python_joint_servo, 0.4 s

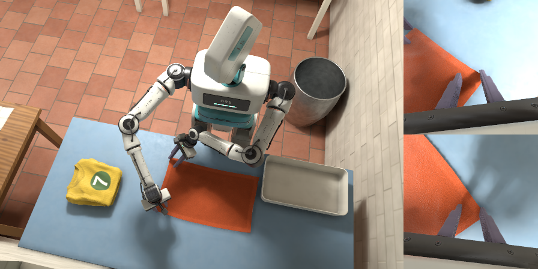R joints 86 32 -108 68 94 -66 -3, 575 -231 26, 5 4 -100, 62 -78 0, 44. L joints 76 -13 -112 97 -142 63 78, 327 -224 28, 36 -43 -83, -76 -65 0, 45. Torso joints 387. Base. Camera 806 9 1536, -40 -7 -91, -19 98 1
right.servo_j([1.495, 0.566, -1.880, 1.193, 1.647, -1.155, -0.051])
right.gripper.move(0.044)
left.servo_j([1.320, -0.220, -1.947, 1.697, -2.473, 1.101, 1.369])
left.gripper.move(0.045)
torso.move(0.387)
base.move(0.000, 0.000, 0.000)

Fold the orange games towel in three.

right.servo_j([1.490, 0.564, -1.879, 1.188, 1.645, -1.152, -0.054])
left.servo_j([1.318, -0.222, -1.948, 1.690, -2.472, 1.098, 1.366])
